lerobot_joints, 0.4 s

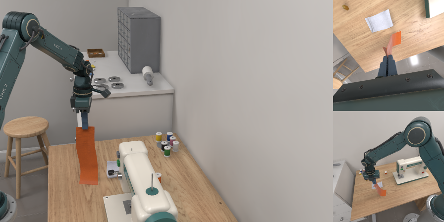R joints -7 34 96 0 50 62, 483 60 209, 0 0 -100, -82 -57 0, 2. Camera -417 -744 784, 81 42 -40, 47 -88 3
{"j1.pos": -7.1, "j2.pos": 34.1, "j3.pos": 96.1, "j4.pos": 0.0, "j5.pos": 50.1, "j6.pos": 62.1, "grip.pos": 2}

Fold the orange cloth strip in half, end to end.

{"j1.pos": -5.4, "j2.pos": 27.7, "j3.pos": 99.6, "j4.pos": 0.0, "j5.pos": 53.1, "j6.pos": 60.4, "grip.pos": 4}
